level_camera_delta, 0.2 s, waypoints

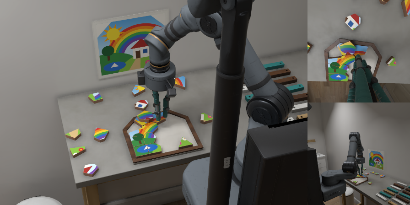R -3 1109 1255, -1 100 0, 40 0 92, 18. Base. Camera 1947, -1 64 77, 100 2 0

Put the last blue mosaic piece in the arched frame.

R465496516500488500538 B500500500
